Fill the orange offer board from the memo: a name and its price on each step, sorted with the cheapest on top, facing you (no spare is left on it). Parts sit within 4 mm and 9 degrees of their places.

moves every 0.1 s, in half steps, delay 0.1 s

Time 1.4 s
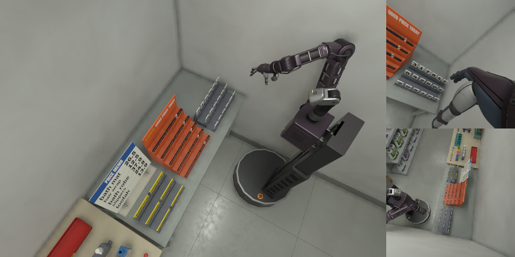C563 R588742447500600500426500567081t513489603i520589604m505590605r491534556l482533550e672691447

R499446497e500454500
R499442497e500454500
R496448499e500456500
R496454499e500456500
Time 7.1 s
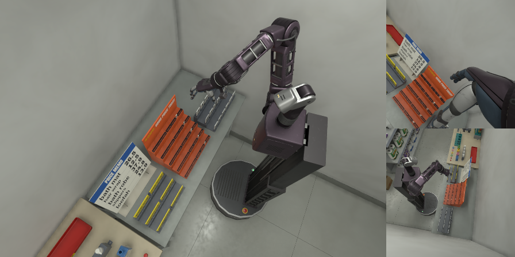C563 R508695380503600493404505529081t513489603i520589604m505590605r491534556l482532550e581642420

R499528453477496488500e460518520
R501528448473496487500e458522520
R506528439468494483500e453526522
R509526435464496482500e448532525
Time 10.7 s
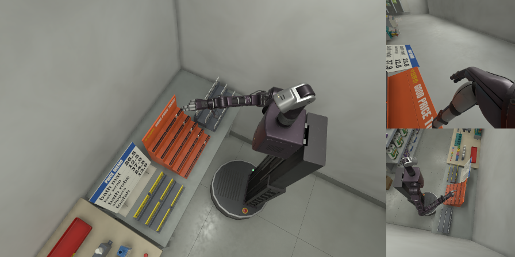C563 R491775418415552509448423463081t513489603i520589604m505590605r491534556l482532550e602779436

R596618591468536451500
R601604582471536454500
R606594575474536458500
R606582567478534463500
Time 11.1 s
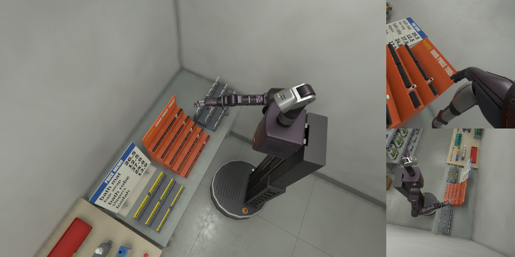C563 R512799436440579512420440497081t513489603i520589604m505590605r491534556l482532550e621775434

R604568560482532466500e566468492
R604558556484530467500
R597546549487528470500
R589538542489526475500
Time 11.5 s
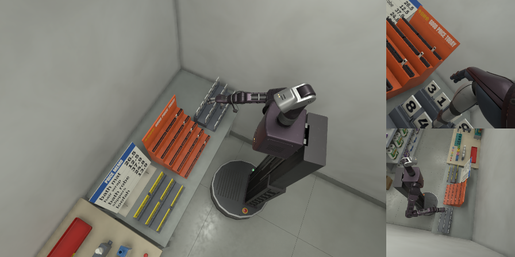C563 R537815450466593510410464525081t513489603i520589604m505590605r491534556l482532550e638767431

R580530537490524478500
R572524532492522480500e532472498
R563518527495518484500
R552512521496514486500
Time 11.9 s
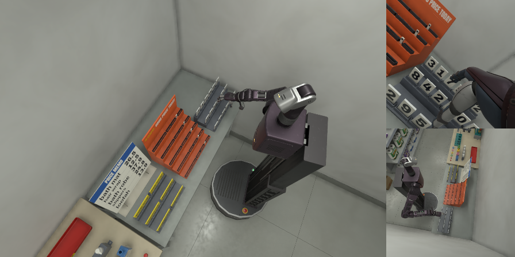C563 R552820457479597508411478540081t513489603i520589604m505590605r491534556l482532550e644763430

R541508516496512488500
R530506510497510491500
R519504506500506494500
R509502503
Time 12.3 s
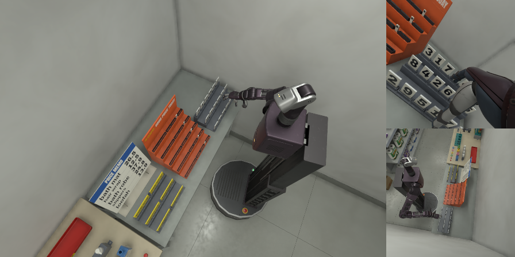C563 R561821460487599506413485547081t513489603i520589604m505590605r491534556l482532550e648759430

hold
hold
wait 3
R497498497
R495498496
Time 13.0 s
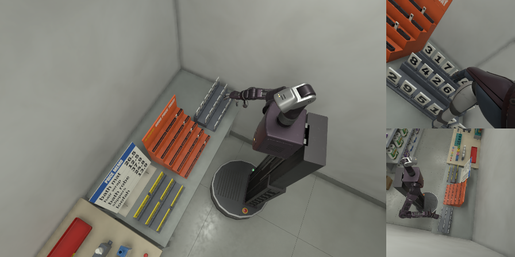C563 R562822460488599507413486548081t513489603i520589604m505590605r491534556l482532550e648759429

hold
hold
hold
B499498500
B497489499
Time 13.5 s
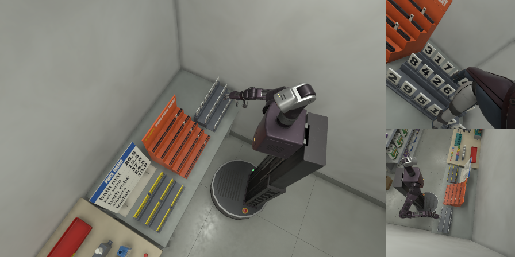C563 R561821460488599507413486548081t513489603i520589604m505590605r491534556l482532550e648759429

B494477499
B493471499
B494475499
B497486499
